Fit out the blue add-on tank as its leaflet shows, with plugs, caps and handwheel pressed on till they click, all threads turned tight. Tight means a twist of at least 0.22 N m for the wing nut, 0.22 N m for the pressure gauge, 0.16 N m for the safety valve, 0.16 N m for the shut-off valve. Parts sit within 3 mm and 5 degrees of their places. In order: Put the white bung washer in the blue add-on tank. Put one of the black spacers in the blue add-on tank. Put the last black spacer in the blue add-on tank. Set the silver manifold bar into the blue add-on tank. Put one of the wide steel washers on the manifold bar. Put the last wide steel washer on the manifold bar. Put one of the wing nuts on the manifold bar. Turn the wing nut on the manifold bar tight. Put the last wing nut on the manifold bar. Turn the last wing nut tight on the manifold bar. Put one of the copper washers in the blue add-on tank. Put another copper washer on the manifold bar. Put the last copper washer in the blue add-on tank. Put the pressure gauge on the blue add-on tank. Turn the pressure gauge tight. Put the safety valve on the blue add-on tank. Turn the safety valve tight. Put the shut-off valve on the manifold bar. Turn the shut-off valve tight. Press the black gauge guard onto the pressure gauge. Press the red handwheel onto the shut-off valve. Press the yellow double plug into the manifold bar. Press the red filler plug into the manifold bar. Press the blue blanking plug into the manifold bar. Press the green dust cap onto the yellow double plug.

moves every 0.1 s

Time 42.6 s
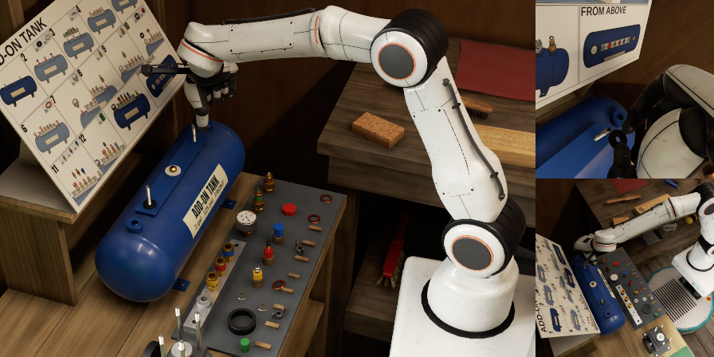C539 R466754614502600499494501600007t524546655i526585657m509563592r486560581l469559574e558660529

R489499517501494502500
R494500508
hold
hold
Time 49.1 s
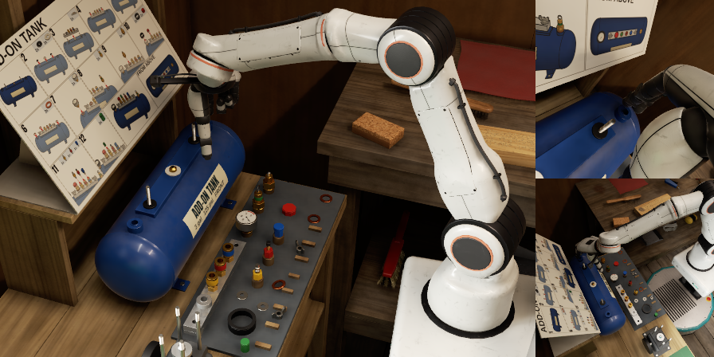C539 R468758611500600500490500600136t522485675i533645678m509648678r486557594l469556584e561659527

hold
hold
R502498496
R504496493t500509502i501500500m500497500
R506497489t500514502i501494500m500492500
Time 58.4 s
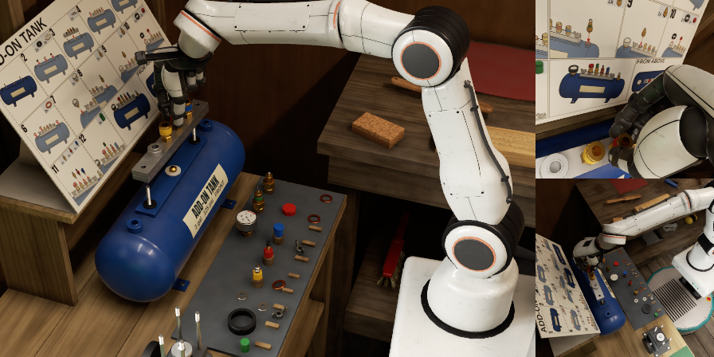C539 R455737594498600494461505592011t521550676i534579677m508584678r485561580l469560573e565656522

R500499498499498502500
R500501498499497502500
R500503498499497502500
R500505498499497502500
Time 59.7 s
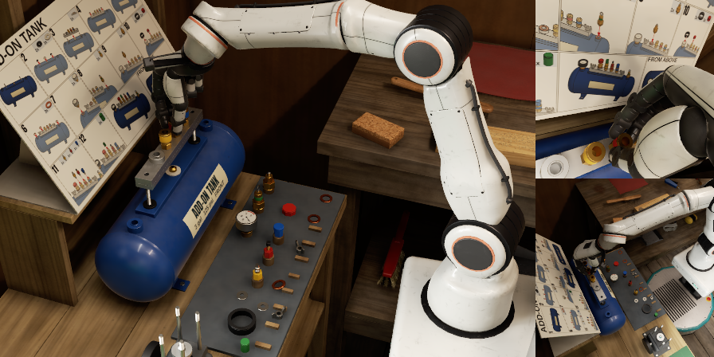C539 R454741593495600492455505589010t521550676i534578677m508585678r485561580l469560573e566655522

R501500498
R501501499
R501501499
R501501499
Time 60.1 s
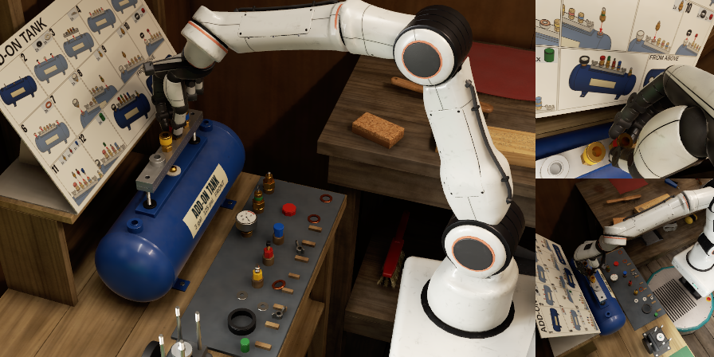C539 R454743593495600492455505589010t521550676i534578677m508585678r485561580l469560573e566655522

R501502499
R501503499
hold
R501498498
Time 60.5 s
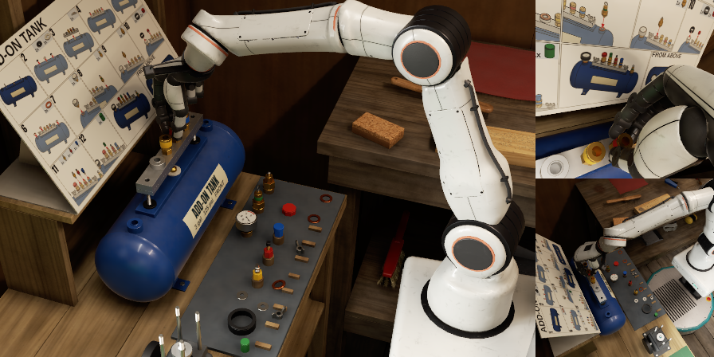C539 R454745593495600492455505589010t521550676i534578677m508585678r485561580l469560573e566656522

hold
hold
R501503499
R501508499
R501512498
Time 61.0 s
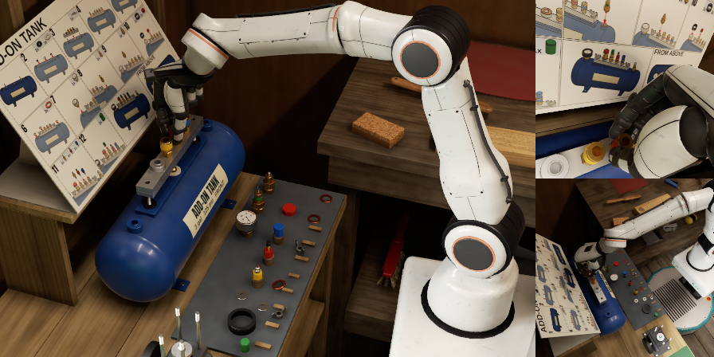C539 R454747593495600492455505589010t521550676i534578677m508585678r485561580l469560573e565656523

R501510498
R501509499
R501508499
R501506499
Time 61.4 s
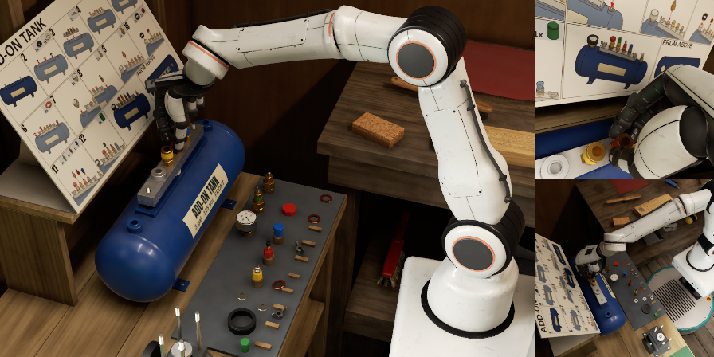C539 R454752593495600492455505589010t521550676i534578677m508585678r485561580l469560573e564656523

R501503498
hold
hold
R501499499500498500500t500525491i497490496m500486494
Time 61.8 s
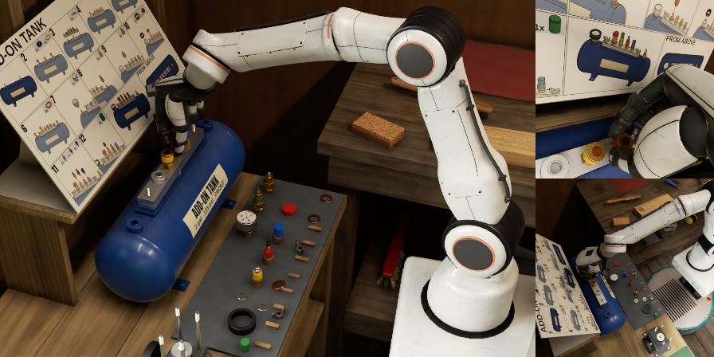C539 R454754593495600492455505589010t521550676i534578677m508585678r485561580l469560573e564657523

R501499499500495500500t500509498i499497499m500495499
R501499499500492500500t500499500i500501500m500501500
R501498499500489500500i500501500m500502500
R501498499499487500500t499499500i500501500m500502500
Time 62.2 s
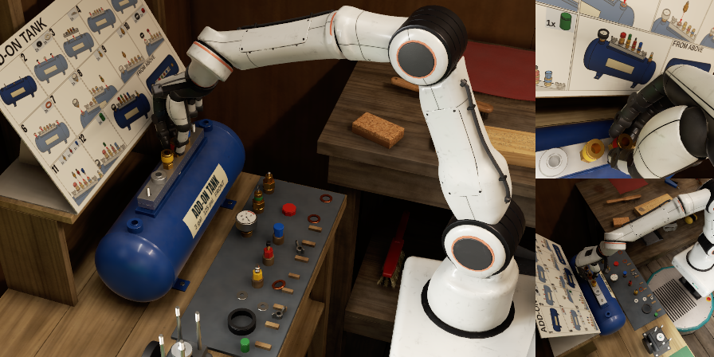C539 R454754593497600492445504583015t521547677i535580678m508586678r485561580l469560573e565656524

R501496499499489500500t499499500i500502500m500502500
R501487499t500496500i500507500m500505500r500499502l500499502
R502479498500501501500t500496499i499508500r500500505l500500504
R504478496502511500500t500497499m501502499r500498505l500498505
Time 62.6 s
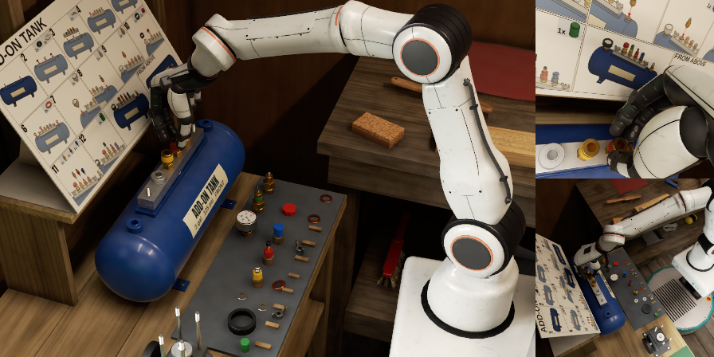C539 R454749593497600492437505578023t521544677i534586678m508591678r485560582l468559575e567656524

R505483494503522498500t500499500m501499500r501495506l501497508
R506487492504528497500t500501500m501498500r500497506l502496505
R509490491504531497500r500498505l501498504
R510494490504527497500l501500503
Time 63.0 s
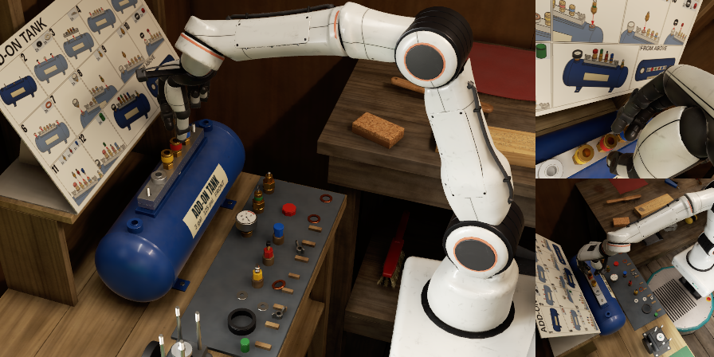C539 R457742591497600497472502596024t521544676i534589678m509590678r486556590l470555582e566655520

R510498491503520496500r500500503
R507500494501511497500
R503500497500504498500r500501502
R501501498r500501502
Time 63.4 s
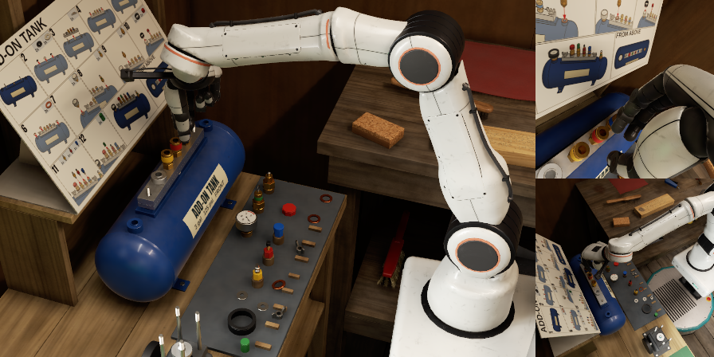C539 R460742589499600500492500600024t521544676i534589678m509590678r486556592l470556584e563656519

hold
hold
hold
Rt500499500i500503501m500499500
Rt500488503i499516504m499492495
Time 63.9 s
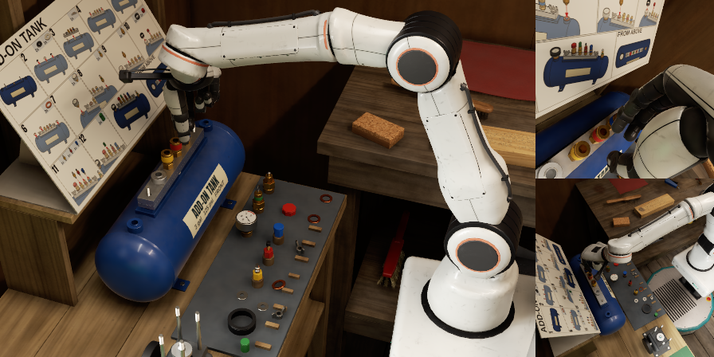C539 R459742589500600500491500600025t521543676i534591678m509589678r486557594l470556584e562656519

Rt500467504i496536504m498474469
Rt501453501i492546500m499471443
Rt501455496i494541495m501485440
Rt501472495i492524494m502498466
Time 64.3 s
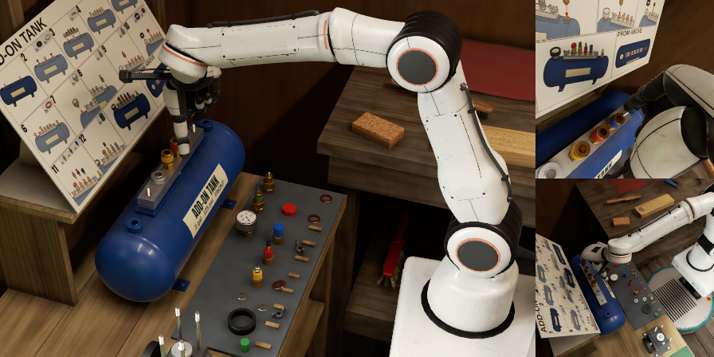C539 R459742589500600500491500600088t522492677i526643678m508560614r486557594l470556584e562656519

Rm501501488
Rt500496499m500501495
hold
R502499497501501500500m500501497
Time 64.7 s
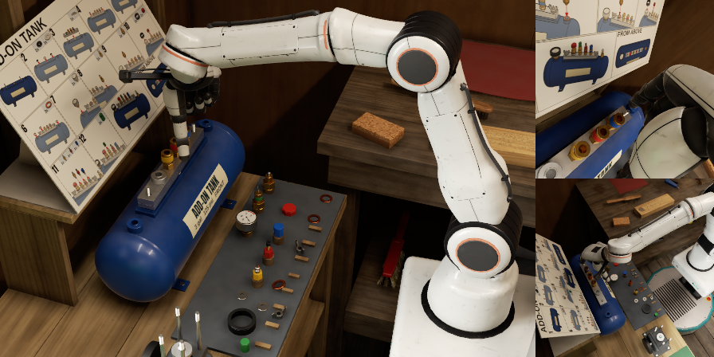C539 R459742589500600500492500600099t522485675i522649676m509562606r486557594l470556584e562656519

R504499494501502500500
R507501489500504500500
R509505485500506500500
R511510482500508500500
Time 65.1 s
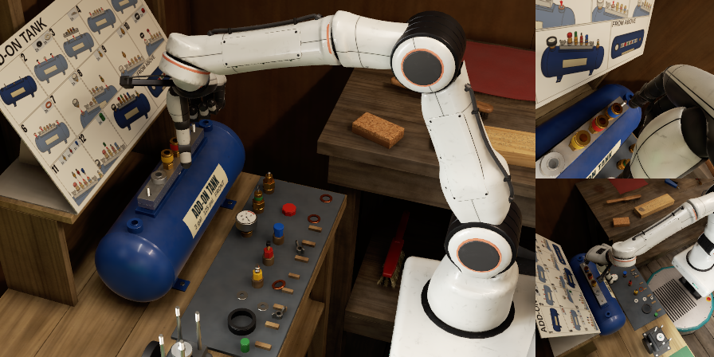C539 R462744584500600500499500600099t522485675i522649676m509562606r486557594l470556584e564656517

R513513479500511500500
R515515476500514500500
R515517476500515499500
R515518476499517499500t499505501i499489502
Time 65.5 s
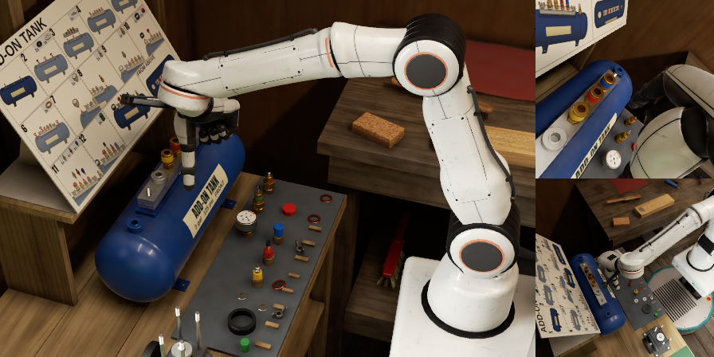C539 R469751574500600501521500598099t522485675i522648676m509562606r486557594l470556584e564655515

R514519477499518499500t499511501i499483502
R513518479500517499500t500514501i500484501
R512519480499517499500t500512500i500489500
R512519480499518499500t500511500i500489500
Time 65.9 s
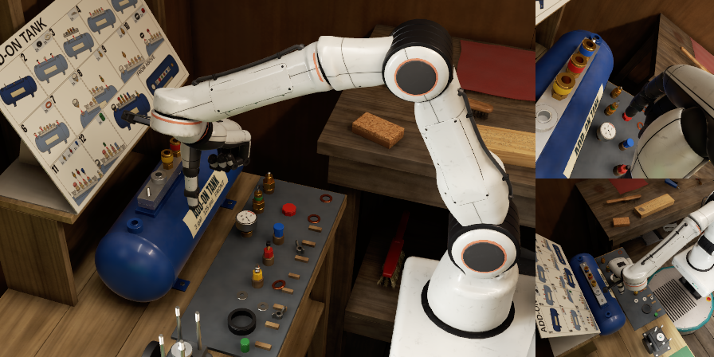C539 R474759565500600501546500589073t521501677i521628678m509562606r486557594l470556584e559657514

R512518481499518499500t500512500i500488500
R512519481499518500500t500512500i500489500
R511519482500518500500t500511500i500489495
R511520482499519499500t500510499i500488487
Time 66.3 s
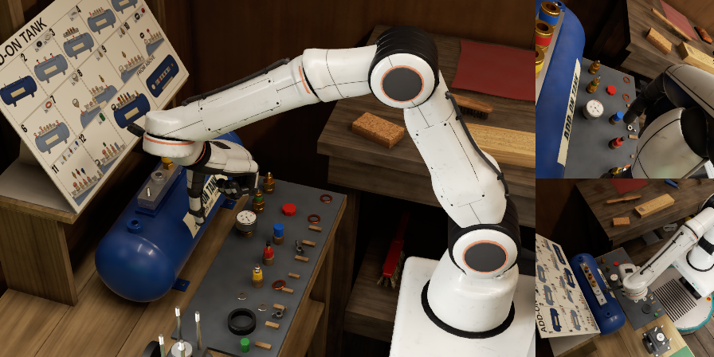C539 R479767557499600501569500572050t521515677i521611675m509562606r486557594l470556584e554660513

R510519483499518499500t500509495i502488480
R510520484499518500500t500510488i502490484
R510520484499518500500t501509483i502490492
R510522484499518500500t500504491i501497498
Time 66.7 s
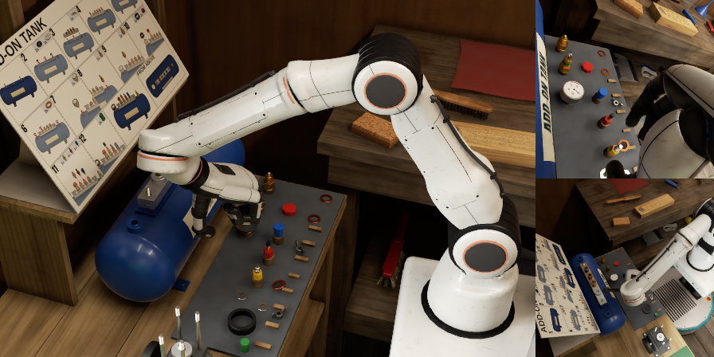C539 R483777551500600501587500550030t522528662i524597657m509562606r486557594l470556584e548663514

R510523485499517500500t501506490i500496500
R510524486499517500500t502510494i500498500
R509525486499518500500t500504500i501496499m500500499r500500499
R508526486499517500500t500498500i500499500m500501500r499500500
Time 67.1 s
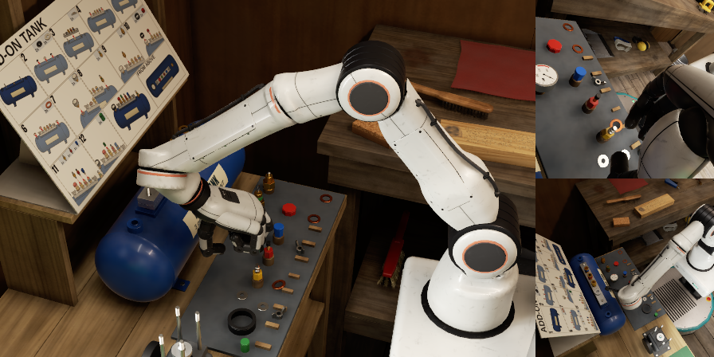C539 R487788544500600501597500525021t523535658i524594656m509562605r486557593l470556584e543667515

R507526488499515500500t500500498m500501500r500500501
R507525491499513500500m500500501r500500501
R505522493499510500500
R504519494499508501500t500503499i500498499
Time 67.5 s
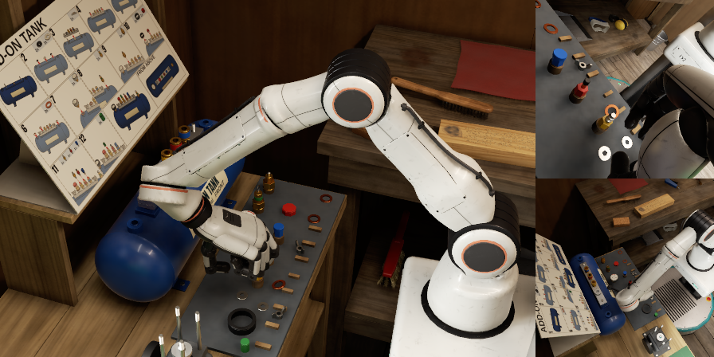C539 R489799541501600500600499506021t523536655i524595657m509562606r486557594l470556584e538672517

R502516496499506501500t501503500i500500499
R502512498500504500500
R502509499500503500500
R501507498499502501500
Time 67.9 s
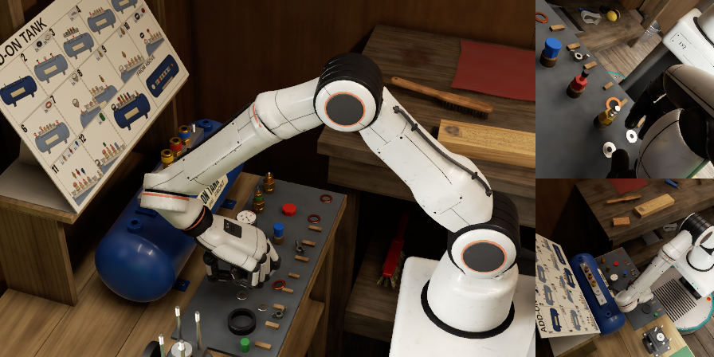C539 R490804540501600500600499500018t524539655i524595656m509562606r486557594l470556584e535674519

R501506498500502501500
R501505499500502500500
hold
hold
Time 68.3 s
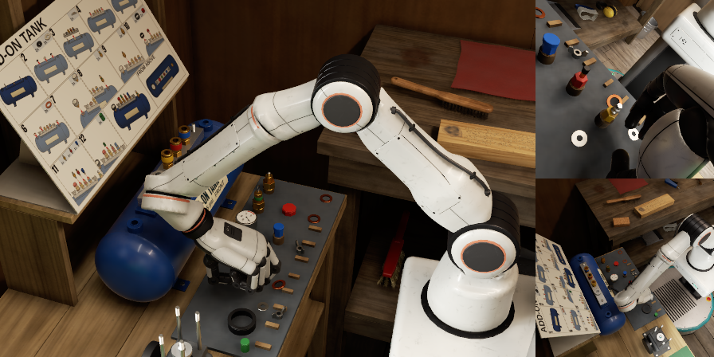C539 R490806540500600500600500497018t524539655i524595656m509562606r486557594l470556584e534675519

hold
R505493497500493500500
R509487496500486500500
R512484496501478501500
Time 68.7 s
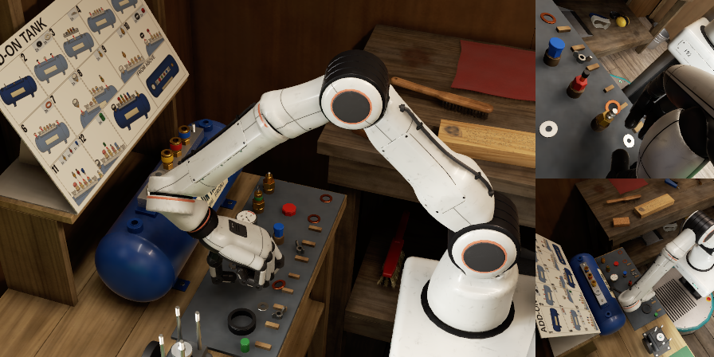C539 R492802539500600499599500512018t524539655i524595656m509562606r486557594l470556584e537672517

R514484497501473500500
R514483498501470499500
R511485501501470499500
R510487504501469499500
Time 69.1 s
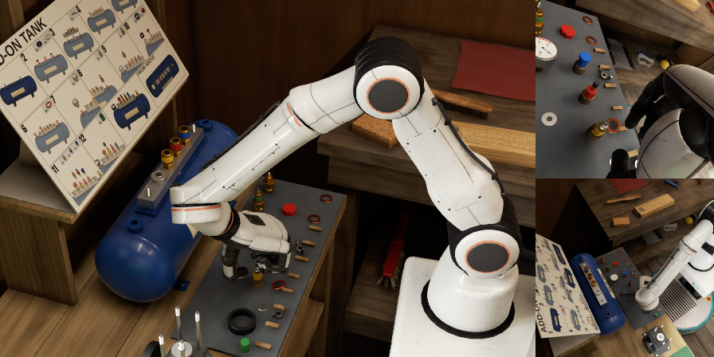C539 R497796540500600499584501555018t524539655i524595656m509562606r486557594l470556584e548663511

R508489507501470499500
R503493510501469500500
R498498512501469500500
R495503512501469500500
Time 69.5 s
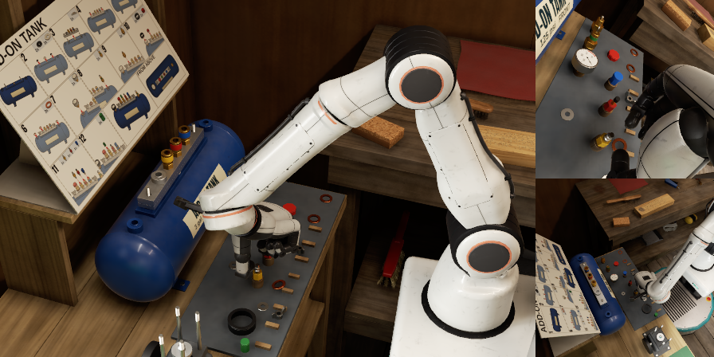C539 R498794545500600499549501587018t524539655i524595656m509562606r486557594l470556584e559657509

R493506510501470500500
R492508509501470500500
R491509508501470500500
R490510507501470501500
